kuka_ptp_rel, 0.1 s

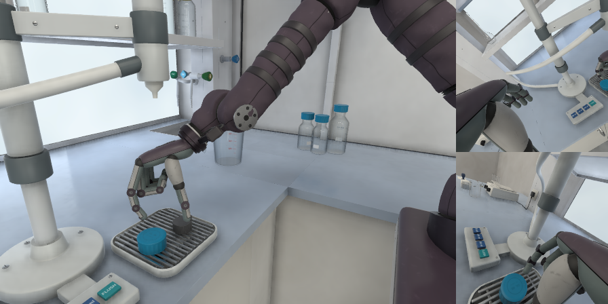R joints -11 38 13 115 -41 -8 21, 589 92 84, -4 34 -94, 76 62 19, 55, tips 15 -27 136, 21 55 141, 5 31 67, -9 29 61, -21 30 56. L joints -14 -22 -13 111 -26 54 3, 434 395 381, 0 0 -100, -100 0 0, 114, tips 15 24 137, 21 -109 141, 4 -109 141, -13 -110 136, -28 -111 118. Torso joints 528. Camera 222 401 358, 50 -80 -31, -85 -53 0

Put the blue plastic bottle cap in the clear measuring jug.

R: PTP_REL {A1 0.01, A2 -0.01, A3 0.02, A4 0.00, A5 0.06, A6 0.01, A7 -0.06}
